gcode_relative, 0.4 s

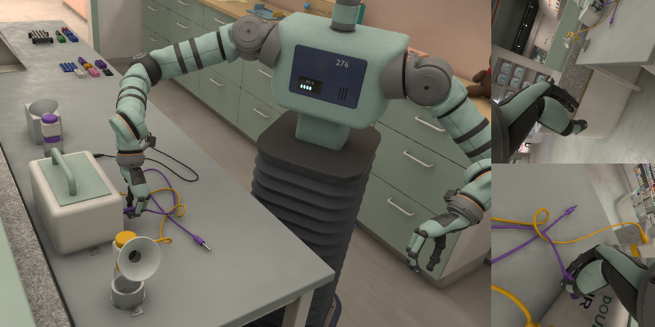R 486 -305 48, 3 -33 -94, 42 86 -29, 13, tips 15 26 104, 17 52 105, 2 51 104. L 432 339 151, 33 8 -94, -67 72 -17, 26, tips 13 -20 104, 18 -58 105, 3 -59 105. Base. Camera 1175 250 708, -80 -32 -51, -43 90 11

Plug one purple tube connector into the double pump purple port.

T1 G91 G1 X-5.5 Y2.6 Z-0.5 A-8.3 B-13.4 C4.9 S19.7
T1 M100 (thumb) -2.8 -2.7 0.6
T1 M100 (index) 0.5 2.8 1.1
T1 M100 (middle) 0.9 4.3 0.9
T2 G91 G1 X-0.5 Y0.0 Z0.2 A0.0 B0.0 C0.0 S26.0
